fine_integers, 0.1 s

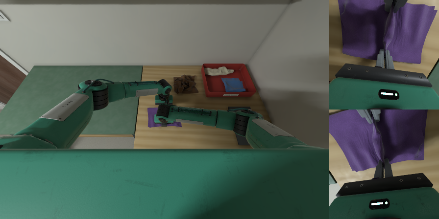R 469 1 25, 14 -1 -99, -1 -100 1, 4. L 578 4 25, -14 1 -99, 0 100 1, 4. Base. Head 0 60. Camera 123 0 815, 50 0 -87, 0 -100 0
46929,140,2523,31260,-131,2213,450,57794,423,2452,-4,-30007,-109,375,0,0,0,-9,10463

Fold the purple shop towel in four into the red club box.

46905,137,3823,31268,-127,2200,385,57735,403,3753,-18,-30000,-111,211,-13,16,4,6,10464
